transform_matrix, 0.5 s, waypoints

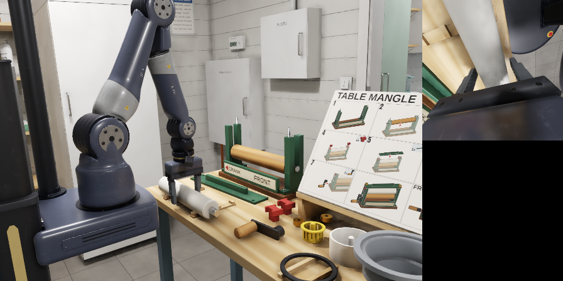R 310 35 29, 0 0 -100, -100 1 0, 75. Base. Camera -180 -878 430, 53 82 -21, 83 -55 -5
matrix: -0.006 -1.000 -0.001 0.310 -1.000 0.006 0.000 0.035 0.000 0.001 -1.000 0.029; gripper: 0.075
base: 0.000 0.000 0.000

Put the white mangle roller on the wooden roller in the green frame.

matrix: -0.006 -1.000 -0.005 0.310 -1.000 0.006 -0.002 0.036 0.002 0.005 -1.000 0.029; gripper: 0.046
